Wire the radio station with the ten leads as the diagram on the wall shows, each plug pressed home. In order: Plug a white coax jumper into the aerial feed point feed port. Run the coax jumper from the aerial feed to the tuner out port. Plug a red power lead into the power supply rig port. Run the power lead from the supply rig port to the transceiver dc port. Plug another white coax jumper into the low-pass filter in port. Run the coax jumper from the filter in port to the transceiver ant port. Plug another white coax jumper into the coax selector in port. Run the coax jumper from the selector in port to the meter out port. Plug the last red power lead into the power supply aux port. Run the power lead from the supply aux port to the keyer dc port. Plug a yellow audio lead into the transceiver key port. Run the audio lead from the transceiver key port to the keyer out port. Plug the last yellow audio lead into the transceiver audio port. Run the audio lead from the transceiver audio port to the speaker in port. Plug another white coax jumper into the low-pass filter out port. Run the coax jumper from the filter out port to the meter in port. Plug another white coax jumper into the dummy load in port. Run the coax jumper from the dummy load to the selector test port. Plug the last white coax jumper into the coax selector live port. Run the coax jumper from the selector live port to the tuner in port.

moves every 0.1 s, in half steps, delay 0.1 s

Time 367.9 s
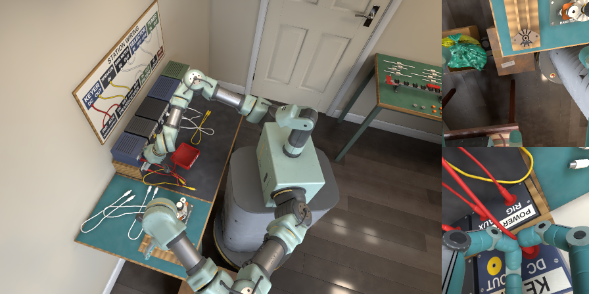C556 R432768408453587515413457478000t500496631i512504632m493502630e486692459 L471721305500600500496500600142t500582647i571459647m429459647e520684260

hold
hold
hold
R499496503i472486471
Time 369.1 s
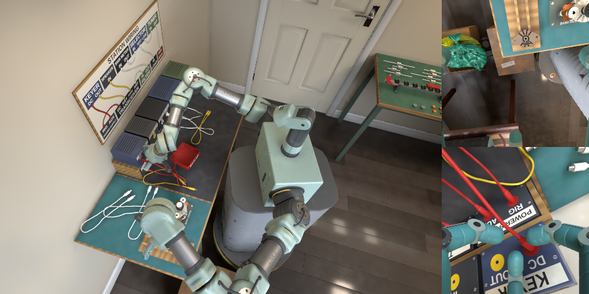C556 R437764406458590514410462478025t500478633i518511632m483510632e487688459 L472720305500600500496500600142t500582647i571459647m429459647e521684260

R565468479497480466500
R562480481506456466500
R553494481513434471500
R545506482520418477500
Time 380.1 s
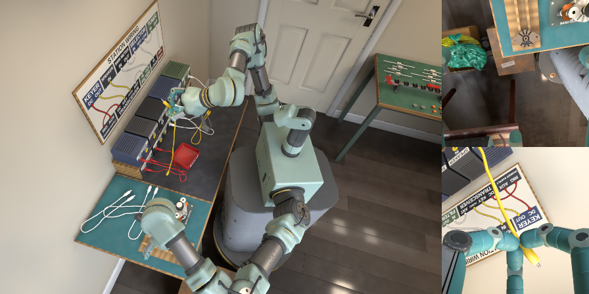C556 R473663399423558525436429470002t500496633i511508633m492504631e538633451 L472720305500600500496500600142t500582647i571459647m429459647e521684260

R564492500502500504500e526492503
R565530501e516496505
R564558504t500504497i494495496m503499498e512498510
R552580515499500498500e501502515
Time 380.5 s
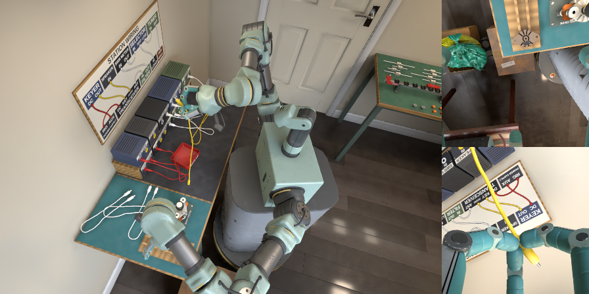C556 R484667399422557526438428469002t500495633i511508633m492504631e542632452 L472720305500600500496500600142t500582647i571459647m429459647e521684260

R534590528497500495500i493495496m504498498e490510525
R508598547496500488500t500505497i492494495m505498497e466524544
R484604563494500483500t500506496i492494494m506497496e445540560
R461606579494500478500e426558581
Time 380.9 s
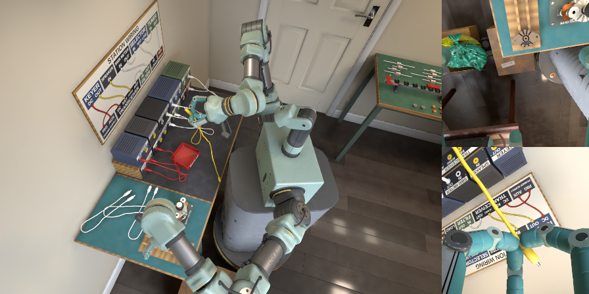C556 R485684406425562524433431471002t500495633i511508633m492504631e539635459 L472720305500600500496500600142t500582647i571459647m429459647e521684260

R448610588493500477500t500504497i494495496m504498498e416576593
R443614593492500475500e417592599
R448620590491502473500e423602598
R457626584491502473500e431608592
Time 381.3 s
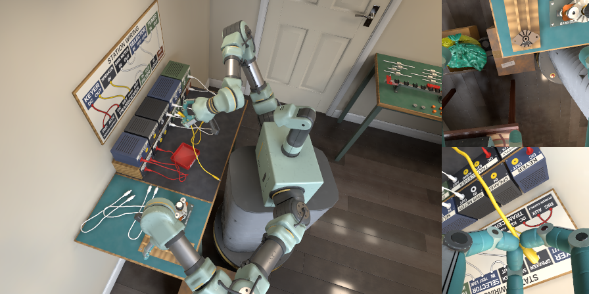C556 R476705421436574522424441474002t500495633i511508633m492504632e525649475 L471721305500600500496500600142t500582647i571459647m429459647e521684260

R466632575491500473500e440614585
R475640566490500471500e447616577
R483646560489500470500e455620571
R488650557489500468500e464626567
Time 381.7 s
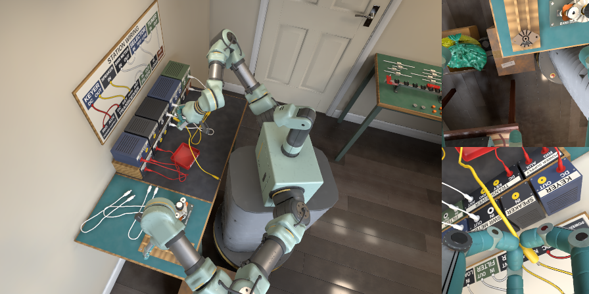C556 R471730433450585517414454477002t500495633i511507633m492504632e516668489 L472720305500600500496500600142t500582647i571459647m429459647e521684260

R490650556489500470500e474630564
R490650556489500470500
R487650555489500470500
R484648554489500470500
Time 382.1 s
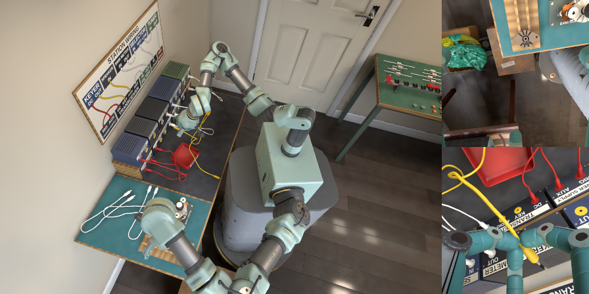C556 R470753441464593512408467480002t500495633i511507633m492504632e513690500 L472720305500600500496500600142t500582647i571459647m429459647e521684260

R481644552491500473500
R476632545493500477500t500505497i493495495m505498497
R468620540494500483500t500505496i492494494m505498496
R458602532t500506496i491494494m506497496
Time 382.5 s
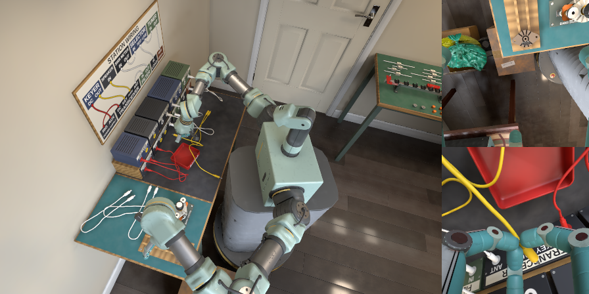C556 R466777449479598507404481481002t500495633i511508633m492504632e513706504 L472720305500600500496500600142t500582647i571459647m429459647e521684260

R452584526498500496500
R453562518
R460544513
R471526510t500505497i493494495m505498497
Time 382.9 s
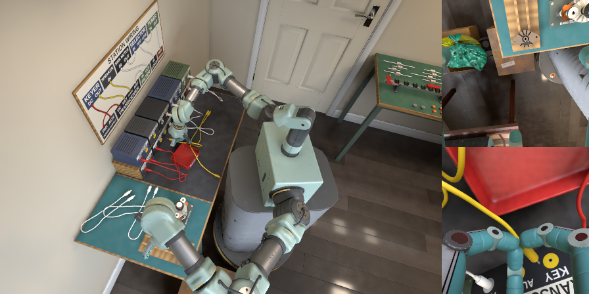C556 R458790453481598507403483481002t500496633i511508633m492504631e510714503 L471720305500600500496500600142t500582647i571459647m429459647e521684260

R483512506t500504497i494495495m504498497
R490502503
hold
R500498500
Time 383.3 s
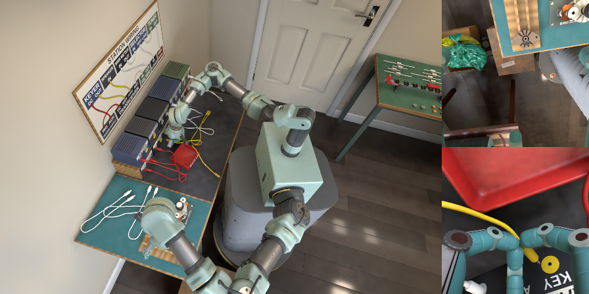C556 R455792454481598507403482481002t500495633i511508633m492504631e509715502 L472720305500600500496500600142t500582647i571459647m429459647e521684260

hold
hold
hold
hold
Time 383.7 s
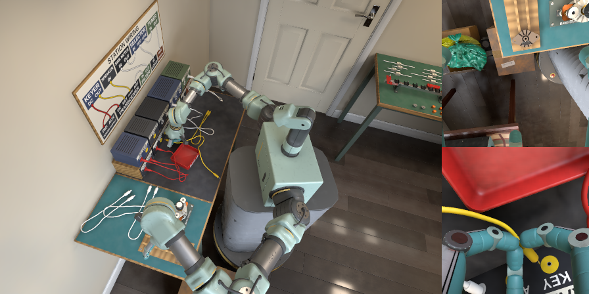C556 R455792454481598507403482481002t500495633i511508633m492504631e509715502 L472720305500600500496500600142t500582647i571459647m429459647e521684260

hold
hold
hold
hold
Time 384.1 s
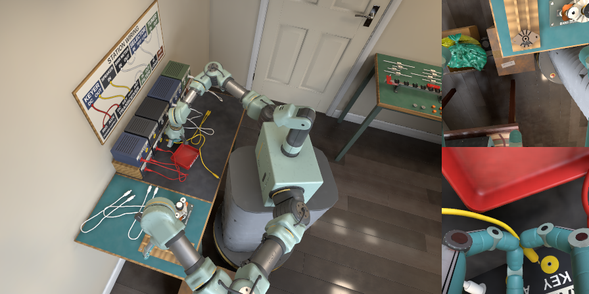C556 R455792454481598507403482481002t500495633i511508633m492504631e509715502 L472720305500600500496500600142t500582647i571459647m429459647e521684260

R502496499
R501496497
R499494494
R497494490
R496492488
R496492488
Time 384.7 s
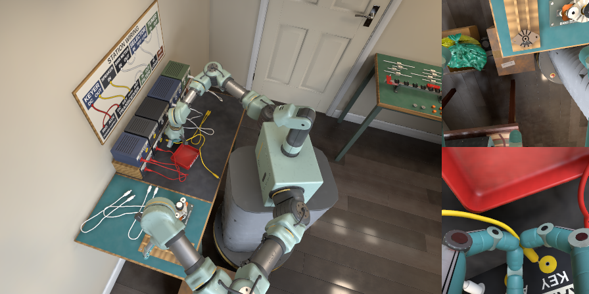C556 R454792453481598507403482481002t500495633i511508633m492504631e508715501 L472720305500600500496500600142t500582647i571459647m429459647e521684260

R495492489
R495496494
R495498498
R495500503
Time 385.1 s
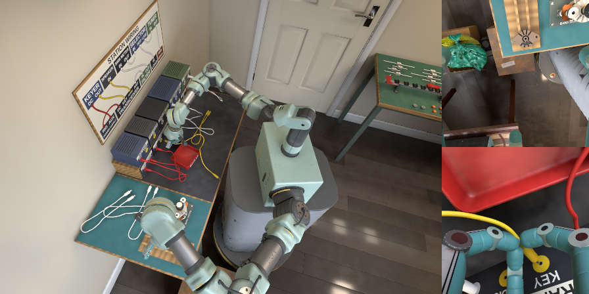C556 R453791451481598507403482481002t500495633i511508633m492504631e507715500 L472720305500600500496500600142t500582647i571459647m429459647e521684260

R493502504
R494504505
R494504505
R494502505
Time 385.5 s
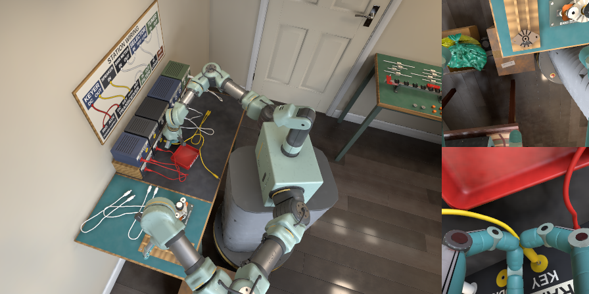C556 R452792452481598507403482481002t500495633i511508633m492504631e507715500 L472720305500600500496500600142t500582647i571459647m429459647e521684260

R494500505
R495498503499500503500
R496494502502500508500
R496494502504500518500
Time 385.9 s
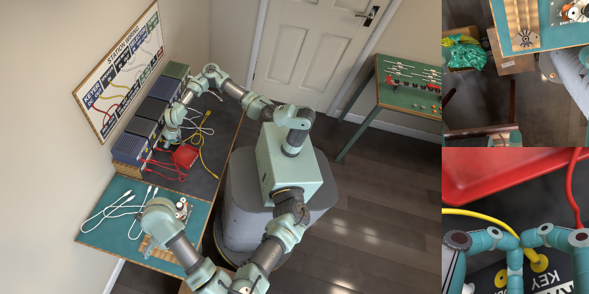C556 R450792453480598506404482481002t500495633i511507633m492504631e507716500 L472720305500600500496500600142t500582647i571459647m429459647e521684260

R496494502509500527500t500505497
R496498502512500534500i492495495m505498497
R494498501511500537500t500506496i491495494m506498496
R494498501510500533500
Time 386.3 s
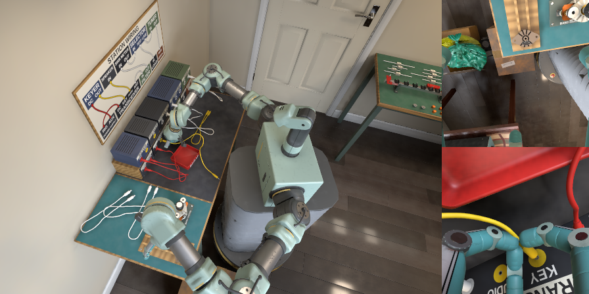C556 R450792453466593511407469480002t500495633i512507633m492504631e509717502 L472720305500600500496500600142t500582647i571459647m429459647e521684260

R492496502509500527500
R491496504m506498496
R489494505503500510500
hold
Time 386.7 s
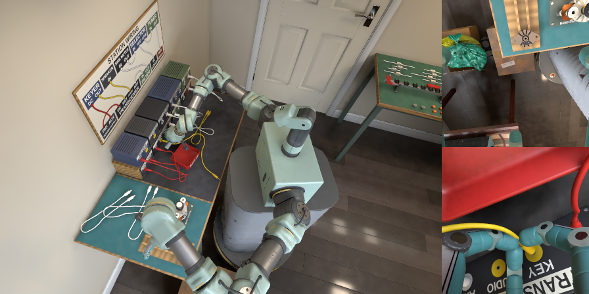C556 R449792453453587515412457478002t500495633i512506634m492504631e509719502 L472720305500600500496500600142t500582647i571459647m429459647e521684260

R495496503
hold
hold
R495496503t500510493i485493489m510495492
R493496504t500517486i477488479m519490483
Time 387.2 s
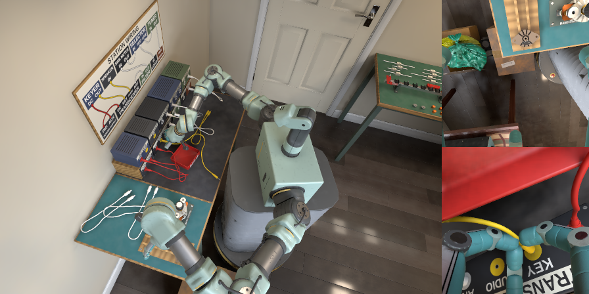C556 R448792453453587515413456478002t500495633i512506634m492503631e510719502 L472720305500600500496500600142t500582647i571459647m429459647e521684260

R493496504501502502500t500523479i470484467m526486472
R489496505
R487494506
R484494508
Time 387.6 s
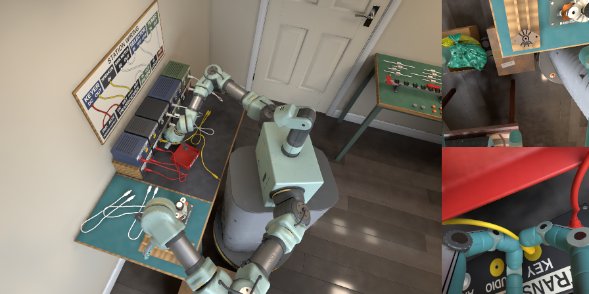C556 R448792453453587515413456478000t500496631i512506633m493503631e509720502 L472720305500600500496500600142t500582647i571459647m429459647e521684260

R481494507
R479494508
R476494510
R474494511
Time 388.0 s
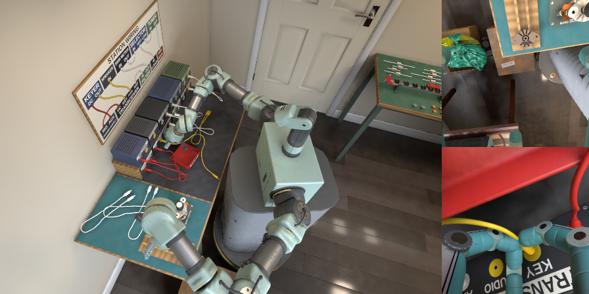C556 R448792453453587515413457478000t500496631i512505633m493502631e509720502 L472720305500600500496500600142t500582647i571459647m429459647e521684260

R472494511
R470492512
R470494512
R470494512
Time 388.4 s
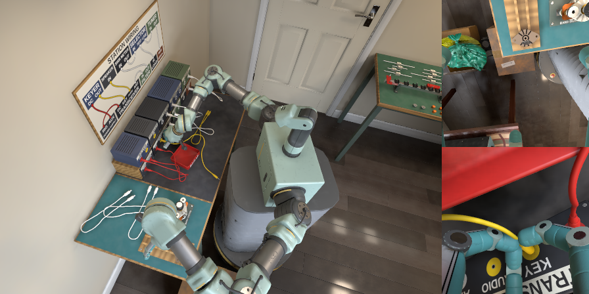C556 R446792453453587515412457478001t500495631i512504633m493502631e509720502 L472720305500600500496500600142t500582647i571459647m429459647e521684260

R467496514
R467496514
R501498502501502502500
hold
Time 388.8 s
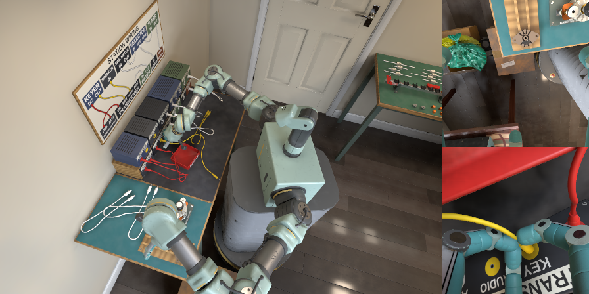C556 R446792454453587515413457478001t500495631i513502632m493501631e509720502 L472720305500600500496500600142t500582647i571459647m429459647e520684260

hold
hold
R496498502501500502500
hold
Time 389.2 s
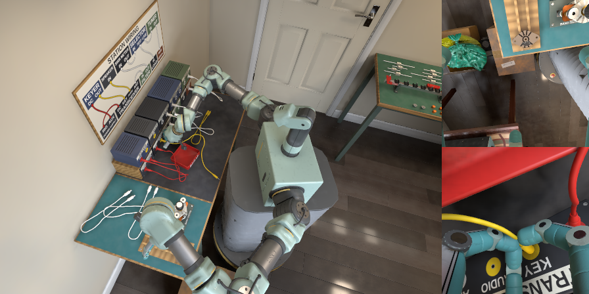C556 R446792454453587515412457478001t500496631i513504633m493502631e509720502 L471720305500600500496500600142t500582647i571459647m429459647e521684260

R498496501t500520482i471487471m523489474
R500494500501502502500t500508491i481493484m513495486
R504494498t500491499i497502496m497503498
Rt500485501i504506500m490508501
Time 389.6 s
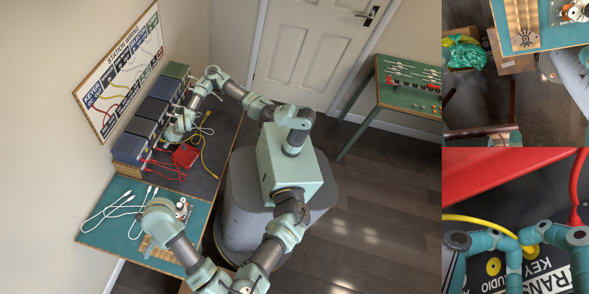C556 R446792454453587515413457478001t500495631i513504632m493502631e509720502 L471720305500600500495500600142t500582647i571459647m429459647e521684260

R508492498t500484503i505507501
R511488499t500487503i506506502m492507504
R516478497501500497500t500496501i503502501m495504502
R525466492498500492500t500501500m498501501
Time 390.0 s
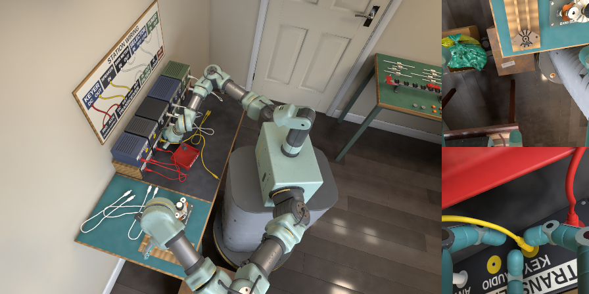C556 R447791453453587516413456478025t500478633i518510633m483510632e509719502 L472720305500600500495500600142t500582647i571459647m429459647e521684260

R540450487497498484500i499499500
R555438480494496474500m501499500
R563438474496484469500
R566450466505462469500
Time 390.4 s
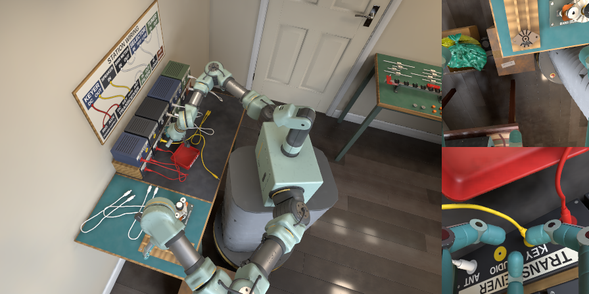C556 R456782450464592512409467477024t500480633i517510633m483510633e511712503 L472720305500600500496500600142t500582647i571459647m429459647e521684260

R565466459513440471500
R562478454519422475500
R560486450521412479500
R559490448520406481500
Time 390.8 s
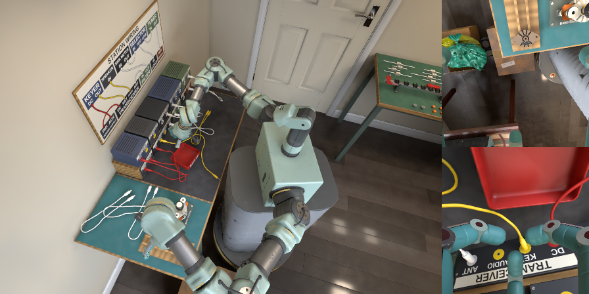C556 R467777443474596508422484439024t500480633i517510633m483510633e509708501 L472720305500600500496500600142t500582647i571459647m429459647e521684260

R560492450518404482500
R560490450516404483500
R558490451516402483500
R558490449514402484500
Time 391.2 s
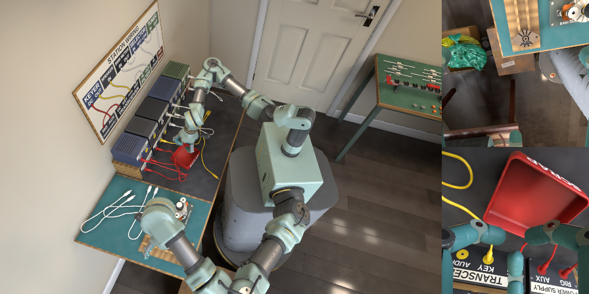C556 R477776434480598505467498406023t500480633i517510633m483510633e506707498 L472720305500600500496500600142t500582647i571459647m429459647e521684260

R559492448512402483500
R560492450510402484500
R560492450508402485500
R560492450508402485500
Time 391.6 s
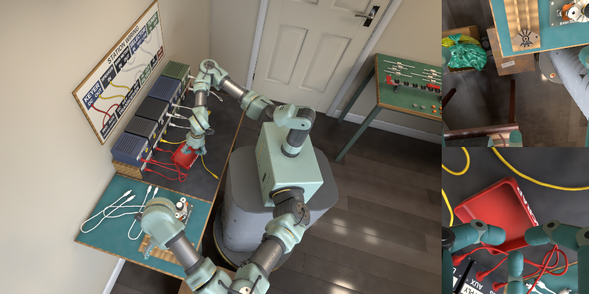C556 R486775426486599503518505402023t500480633i517510633m483510633e501707493 L472720305500600500496500600142t500582647i571459647m429459647e521684260

R560490450506402486500
R558490451505402487500
R558490451503402487500
R558492451501402488500
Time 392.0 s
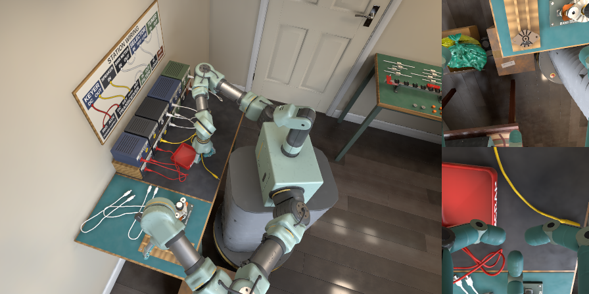C556 R497774416494600500575504434023t500480633i517510633m483510633e495707486 L472720305500600500496500600142t500582647i571459647m429459647e521684260

R554492456499412489500
R542494464498430492500
R529496477499452494500
R516496488498474496500
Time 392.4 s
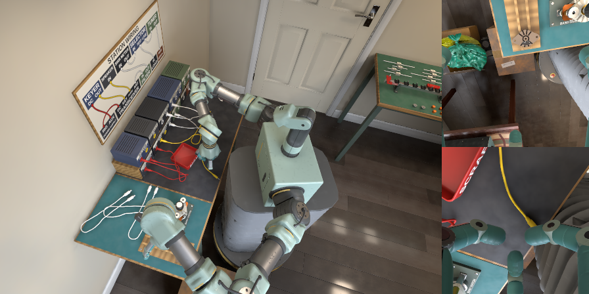C556 R505773410500600499596500473023t500480633i517510633m483510633e491709478 L472720305500600500496500600142t500582647i571459647m429459647e521684260

hold
hold
R503498501
hold
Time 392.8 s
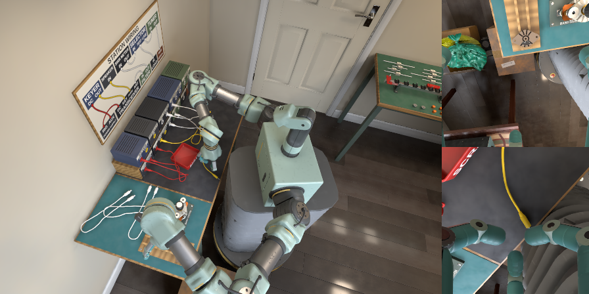C556 R505773409501600498597499477023t500480633i517510633m483510633e491709478 L472720305500600500496500600142t500582647i571459647m429459647e521684260

R503500501
R504510498502500499500e496516496
R504522496e493528486
R509548491503500501500e487550478
R512568488
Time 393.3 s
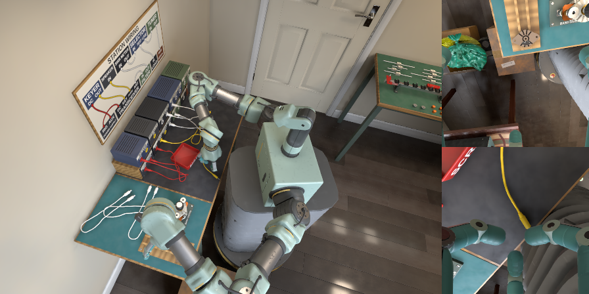C556 R506777408501600499597499477023t500480633i517510633m483510633e489713476 L472720305500600500496500600142t500582647i571459647m429459647e521684260

R513582487
R514584487501500502500
R511572490
R508556494
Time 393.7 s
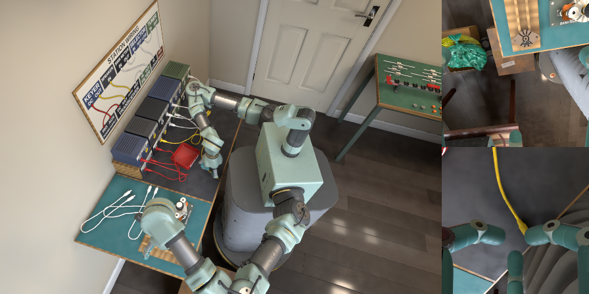C556 R508791406501600500597500477023t500480633i517510633m483510633e488725472 L471720305500600500496500600142t500582647i571459647m429459647e521684260

R505542497
R504532500
R503524501
R501514502
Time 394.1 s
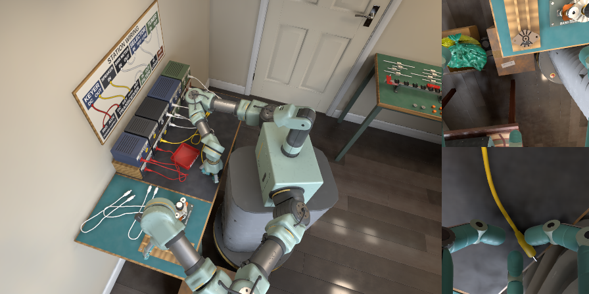C556 R508797405500600500597500477023t500480633i517510633m483510633e488731472 L472720305500600500496500600142t500582647i571459647m429459647e521684260

R501508502
hold
hold
Rt500503500i497498500m503498500
Rt500504500i496498500m504498500
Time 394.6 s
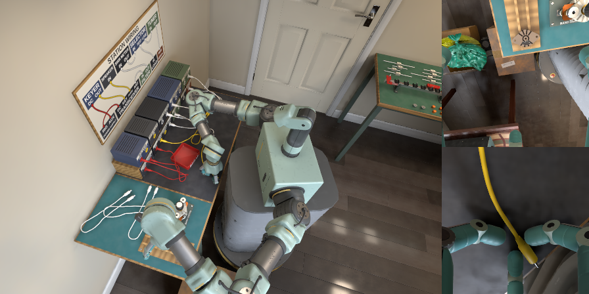C556 R508798405500600500597500477023t500480633i517510632m483510632e488732472 L472720305500600500496500600142t500582647i571459647m429459647e521684260

Rt500504500i496498500m504498500
Rt500504500i496498500m504498500
Rt500504501i496498501m504498501
Ri501500501m499500501
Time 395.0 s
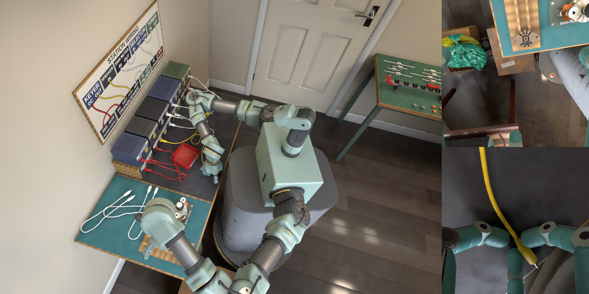C556 R508798405500600500597500477012t500486632i513507632m488507632e488732472 L472720305500600500496500600142t500582647i571459647m429459647e521684260

Rt500504500i501501500
Rt500505500
hold
Rt500504500
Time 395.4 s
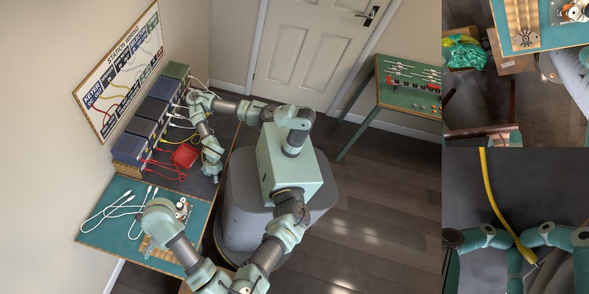C556 R508798405500600500597500477010t500491632i513508632m487507632e488732472 L472720305500600500496500600142t500582647i571459647m429459647e521684260

Rt500499500i499499500m501499500
Rt500501499i496497498m504498498
Rt500503497i493496496m507496496
R503500501t500505497i493496496m507496496
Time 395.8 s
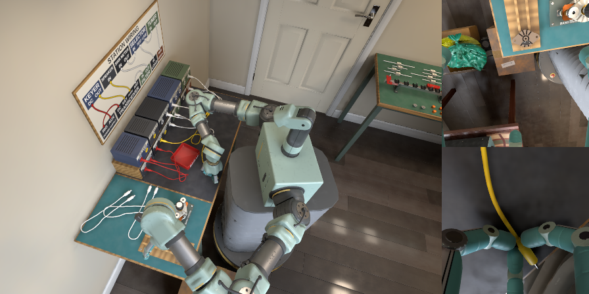C556 R508798405500600500597500477007t500492631i512507631m489506631e489732472 L472720305500600500496500600142t500582647i571459647m429459647e521684260

hold
R503494501
R503486501
R503476501m503500498
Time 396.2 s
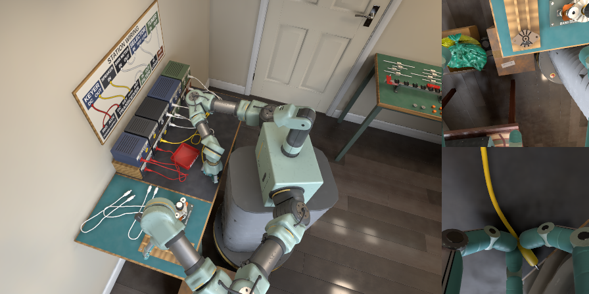C556 R508798406500600500597500477004t500493631i512507631m491504630e488732472 L472720305500600500496500600142t500582647i571459647m429459647e521684260

R502464499t500502499i495497498m502500499
R503456501e496466500
R502452499e496466500
R503464501m503500499e498476501
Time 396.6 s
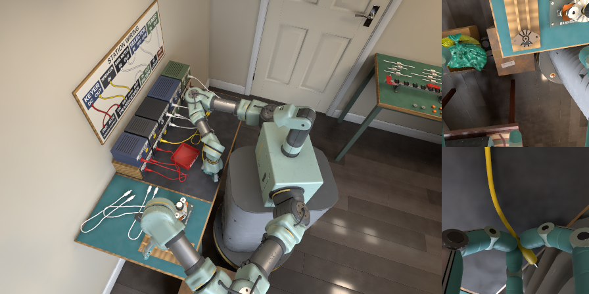C556 R508793405500600500597500477005t500493631i512507632m491504630e487726472 L472720305500600500496500600142t500582647i571459647m429459647e521684260

hold
hold
hold
R493486504
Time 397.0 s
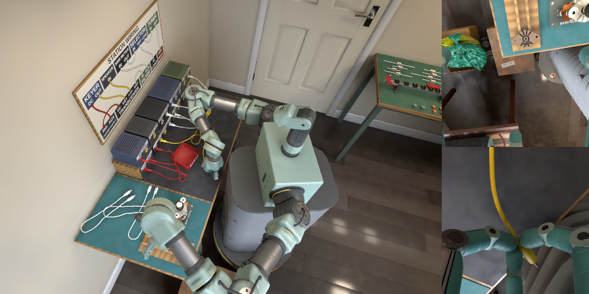C556 R508789405500600500597500477005t500493631i512507632m491504630e487724471 L472720305500600500496500600142t500582647i571459647m429459647e521684260

R483470506
R469448509498504501500
R457434512498512501500
R448436512500530504500
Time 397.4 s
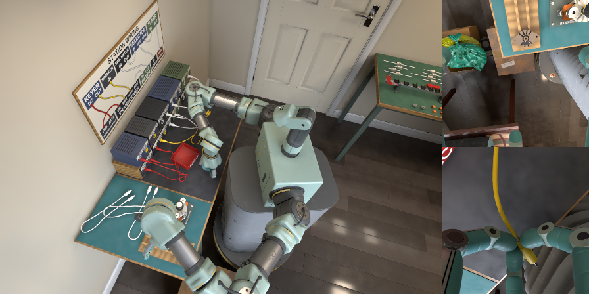C556 R503783407500600500597500475005t500493631i512507632m491504630e488718475 L472720305500600500496500600142t500582647i571459647m429459647e521684260

R446448513501552506500
R446464513502572508500
R447474515500586509500
R449480514499594512500
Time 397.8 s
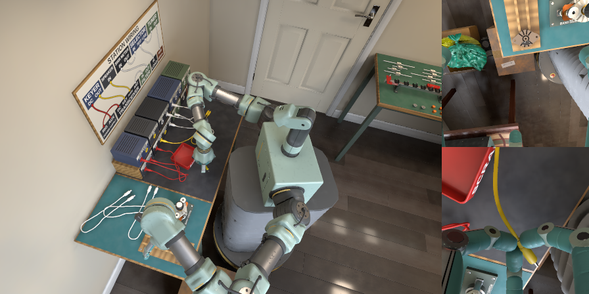C556 R493775409495600501577504436005t500493631i512507632m491504630e490708477 L472720305500600500496500600142t500582647i571459647m429459647e521684260

R449484514497596513500e508470507
R449484514495596513500t500503498i494496496m504499498e507474505
R449484514495596512500t500504498e507476505
R447482515493596512500t500503498
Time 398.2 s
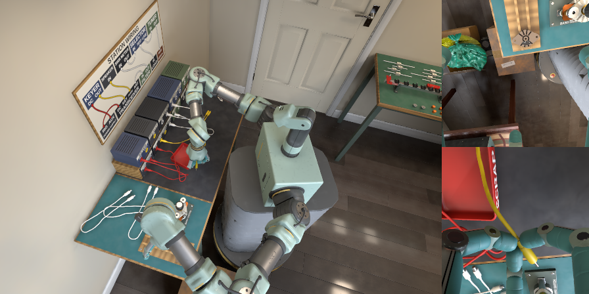C556 R483773411490599503529506405004t500493631i512507632m491504630e492703478 L472720305500600500496500600142t500582647i571459647m429459647e521684260

R449484514491596513500t500502499i495496497m503500499
R449484514491596513500
R448484512489596514500t500503498i494496496
R448484512487596515500t500503498
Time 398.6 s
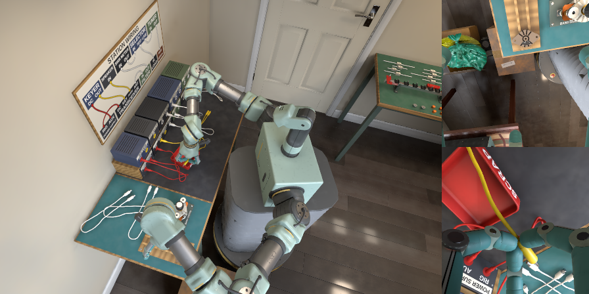C556 R475771413485599505480502402004t500493632i512507633m491504631e493697479 L472720305500600500496500600142t500582647i571459647m429459647e521684260

R448482512486596516500
R449482514486594516500m504499498
R449484514484594517500t500504498i493496496
R449484514484592517500t500503499i494496497m503499499
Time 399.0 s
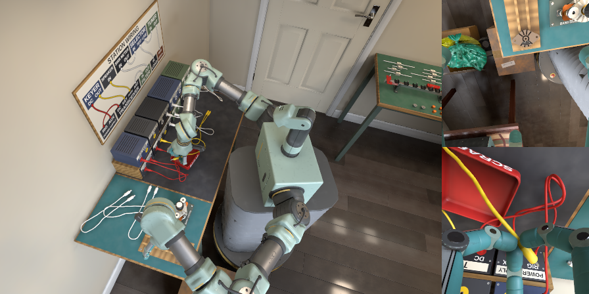C556 R464768416479597507426489434004t500494632i512508633m491504631e494692478 L472720305500600500496500600142t500582647i571459647m429459647e521684260

R447486515481590516500t500503498i494496496m504499498e500492496
R440492518485576514500t500504497i493495495
R433504522486560512500t500503498i494496496
R427514525493536508500
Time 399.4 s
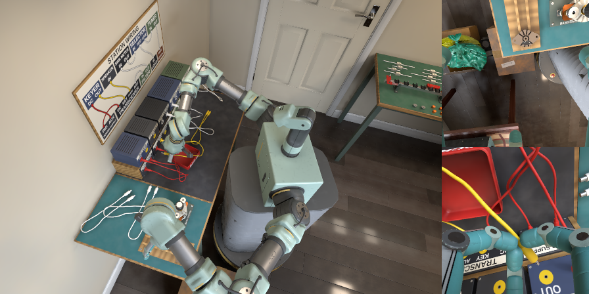C556 R455767418475596509407479469003t500494632i512508633m491504631e494691477 L472720305500600500496500600142t500582647i571459647m429459647e521684260

R427520525
R443516519
R464512513
R483502506498500501500
